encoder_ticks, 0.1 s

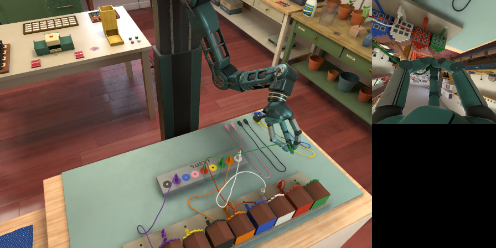R joints -24 25 99 -47 -99 -62, 617 116 1024, 71 8 -70, 5 98 17, 3, tips 0 -13 153, 2 1 150, -12 7 153. Torso joints 739. Base. Camera 1028 -444 1708, -66 28 -70, 39 92 0
1778,2331,3178,1508,917,1343,3,0,-13,153,2,1,150,-12,7,153,739,0,0,2048

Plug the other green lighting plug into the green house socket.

1762,2395,3012,1478,1017,1263,0,-1,2,145,0,0,149,3,-7,142,739,0,0,2048
